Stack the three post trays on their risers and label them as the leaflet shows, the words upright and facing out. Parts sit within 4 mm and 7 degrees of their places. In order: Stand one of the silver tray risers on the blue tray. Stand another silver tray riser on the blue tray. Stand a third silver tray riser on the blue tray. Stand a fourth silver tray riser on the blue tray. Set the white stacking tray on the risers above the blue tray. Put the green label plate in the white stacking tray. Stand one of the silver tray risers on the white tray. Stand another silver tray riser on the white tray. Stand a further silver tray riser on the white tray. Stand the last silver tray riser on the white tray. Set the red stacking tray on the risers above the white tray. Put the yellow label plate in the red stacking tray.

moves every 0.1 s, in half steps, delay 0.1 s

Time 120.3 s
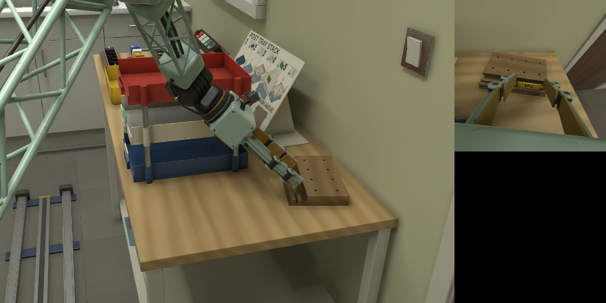C527 R542653526574567503504500400081e456515443

R502508499
R500500500
hold
hold
hold
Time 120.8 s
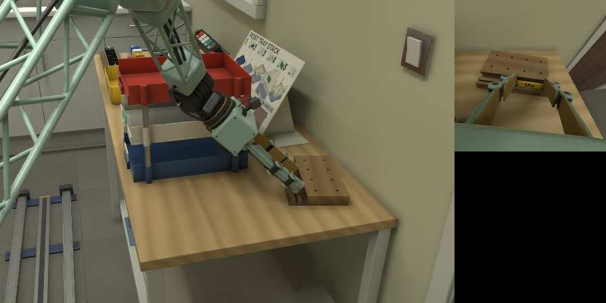C527 R544657526574567503504500400081e457517444

R500500500500500500482
hold
hold
hold
hold
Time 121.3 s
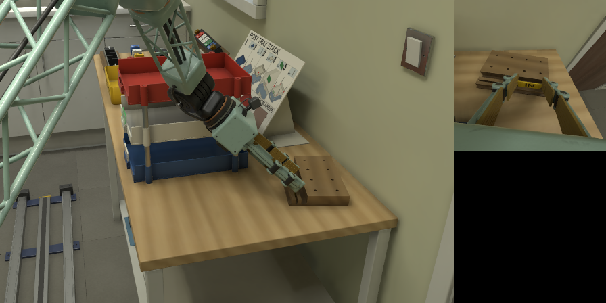C527 R544657526574567503504500400069e457517444

R500500500500500500493
R500486500500500500504
R500464500
R499434498
R499410498500498503500
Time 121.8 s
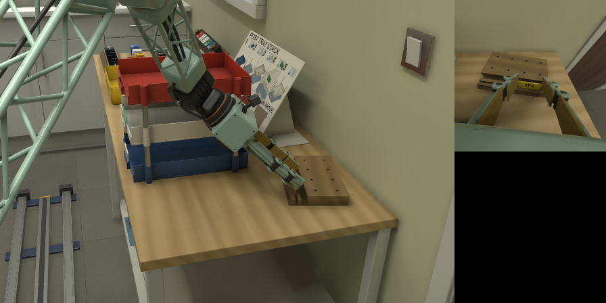C527 R544654526574567503504500400069e456515442

R496396501
R492388503498498501500
R488388504500496500500
R481388501500496500500
R475390503500496500500
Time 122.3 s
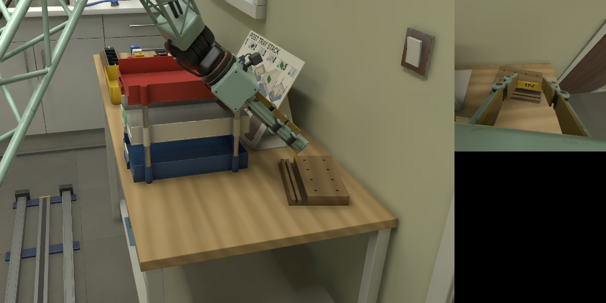C527 R542630527573568505507500400069e453500431

R466392504499496498500
R457396505499496498500
R444402507500494500500
R429416510498494501500
R415432511498494501500
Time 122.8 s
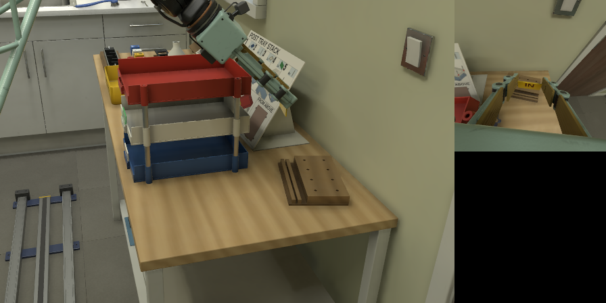C527 R532600528573568509512500401069e445486419

R402452513500494500500
R393468514500494500500
R391480518498494501500
R391484522498496501500
R392486527498496501500
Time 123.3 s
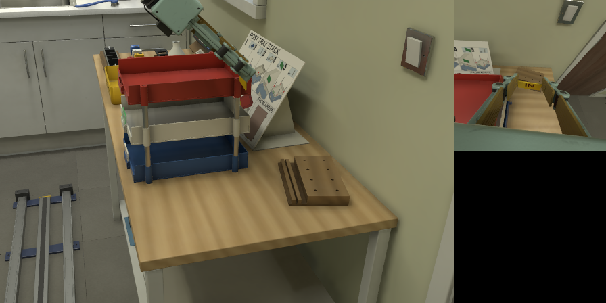C527 R506587531572568514519500402069e431479414

R390486531500496503500
R391486532500496503500
R393486536498494501500
R394486540500494500500
R396486543
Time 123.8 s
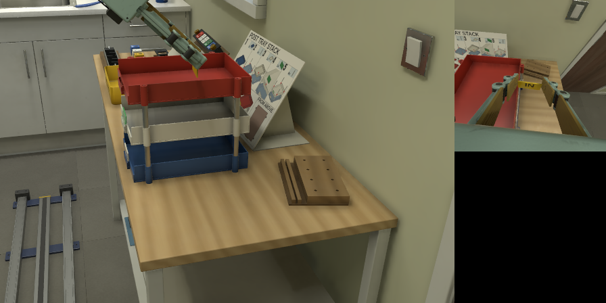C527 R478583539571569516523500403069e418480416

R398484547501496502500
R401486550501494502500
R400488553500494500500
R400494553500494500500
R405508552500494500500
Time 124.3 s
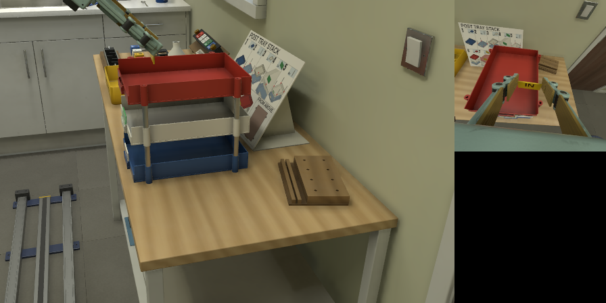C527 R451579551569570518526499403069e405487423

R416526547503494500500
R436546537503494500500
R457562525
R477562516
R490552507
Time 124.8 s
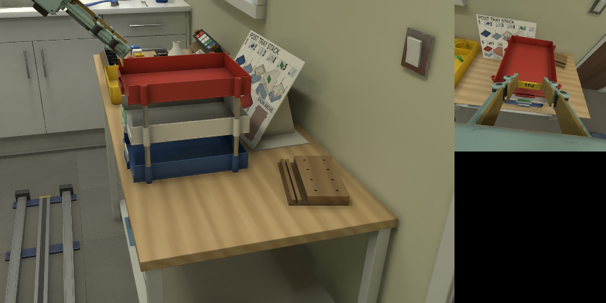C527 R431587562569570521529499404069e395497432

R497530500
R500514497
hold
R501500502500500500500
R501498502
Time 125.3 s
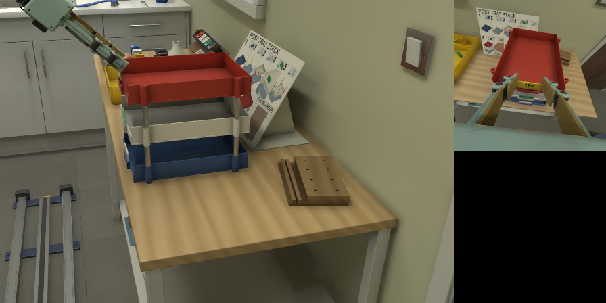C527 R430594562568570522530500405069e394499434

hold
hold
hold
R500510500
R500518500500500503500
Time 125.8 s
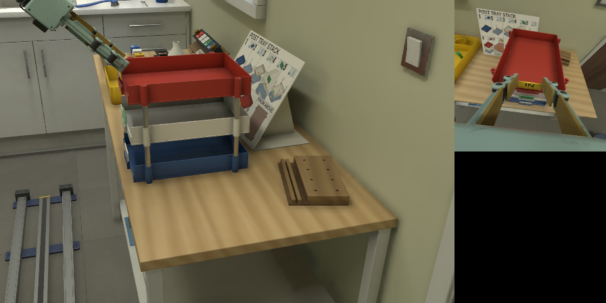C527 R430594563569570522530500405069e394500434

R501520502
R503514500
R503510500
R503506500
R501508502
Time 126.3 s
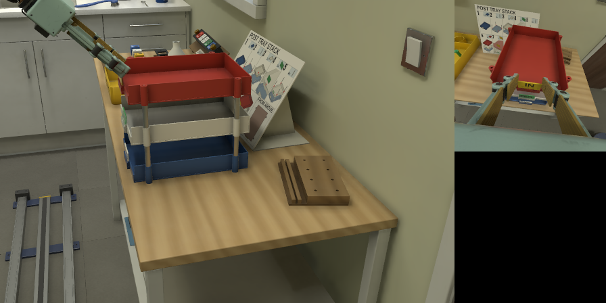C527 R430598563568570522530500405069e394500435

R500512500
R500516500
R499516498
R497512500
hold
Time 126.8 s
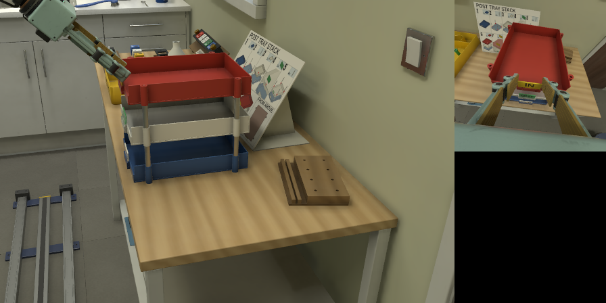C527 R430601563568570522530500405069e394501436

hold
hold
hold
R500500500500500500512
hold
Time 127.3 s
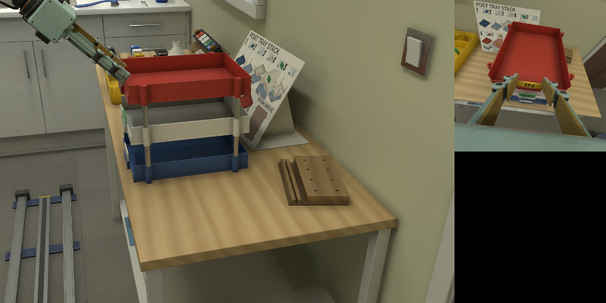C527 R430602563568570522530500405069e394502436

hold
hold
hold
hold
R500494500
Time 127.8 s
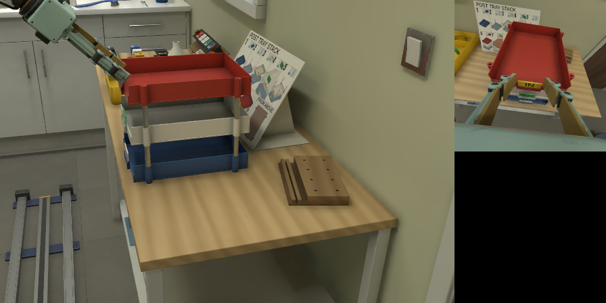C527 R430602563568570522530500405081e394502436

R500472500
R496448498
R487432495
R475430493
R459428487
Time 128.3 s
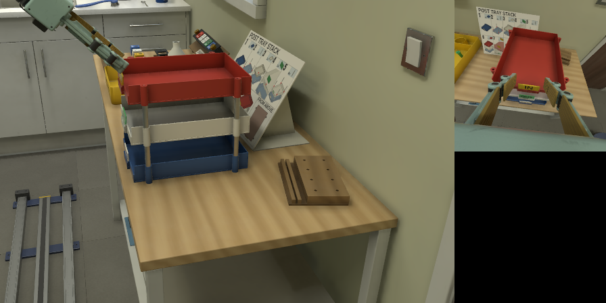C527 R429593562568570522530500405081e394499433

R446428482
R441434482
R451444485
R463460489
R478476493
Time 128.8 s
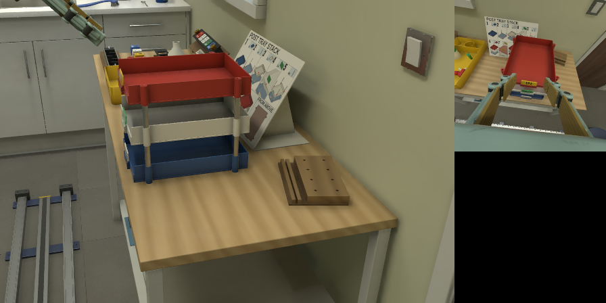C527 R417575559567570522531501405081e388494427

R491492497
R497498500
hold
hold
hold
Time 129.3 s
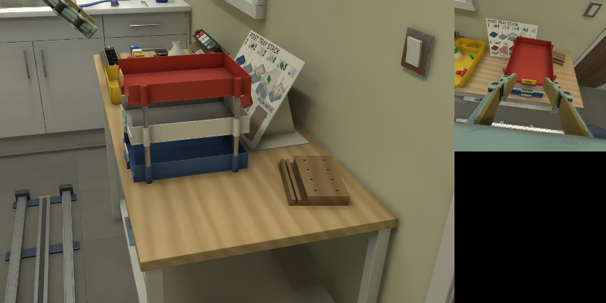C527 R414572557568570522530500405081e387493427

hold
hold
hold
hold
hold
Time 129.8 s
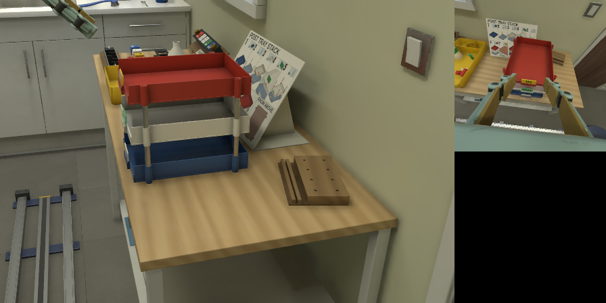C527 R414572558568570522530500405081e387494427

hold
hold
hold
hold
hold
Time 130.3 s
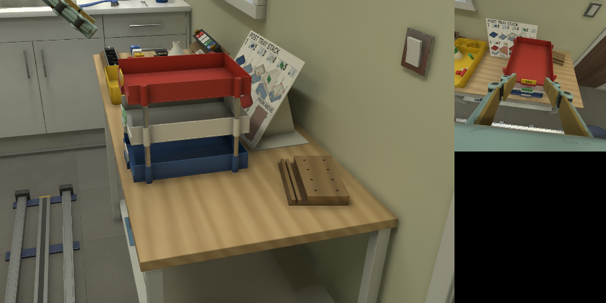C527 R414572558568570522530500405081e387494427

hold
hold
hold
hold
hold
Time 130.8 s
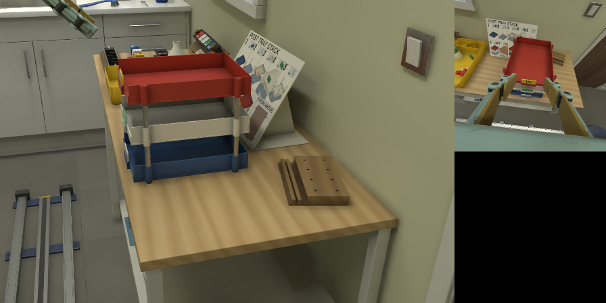C527 R414572558568570522530500405081e387494427

done
